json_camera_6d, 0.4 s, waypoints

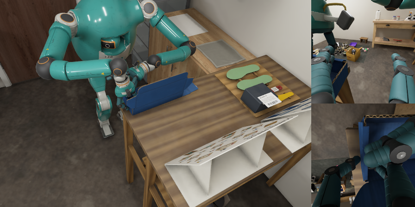R -121 14 1088, 11 68 72, 86 -44 28, 11, tips 0 -14 145, 12 15 146, -12 14 146. L -180 -87 1121, -73 56 -38, -68 -54 50, 126, tips 0 75 146, 12 -74 147, -12 -75 146. Base. Camera 1716, 7 -66 -74
{"right": {"position": [-0.121, 0.014, 1.088], "rotation": [-0.505, -0.589, 0.631, 0.856, -0.436, 0.279], "gripper": 0.011, "thumb": [0.000, -0.014, 0.145], "index": [0.012, 0.015, 0.146], "middle": [-0.012, 0.014, 0.146]}, "left": {"position": [-0.180, -0.087, 1.121], "rotation": [-0.077, -0.624, -0.778, -0.676, -0.541, 0.501], "gripper": 0.126, "thumb": [0.000, 0.075, 0.146], "index": [0.012, -0.074, 0.147], "middle": [-0.012, -0.075, 0.146]}, "base": [0.000, 0.000, 0.000]}

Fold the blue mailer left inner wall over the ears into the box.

{"right": {"position": [-0.121, -0.013, 1.057], "rotation": [-0.503, -0.608, 0.615, 0.855, -0.455, 0.249], "gripper": 0.025, "thumb": [0.000, -0.022, 0.145], "index": [0.012, 0.020, 0.146], "middle": [-0.012, 0.020, 0.146]}, "left": {"position": [-0.180, -0.075, 1.135], "rotation": [-0.044, -0.551, -0.833, -0.675, -0.599, 0.431], "gripper": 0.126, "thumb": [0.000, 0.075, 0.146], "index": [0.012, -0.074, 0.147], "middle": [-0.012, -0.068, 0.149]}, "base": [0.000, 0.000, 0.000]}
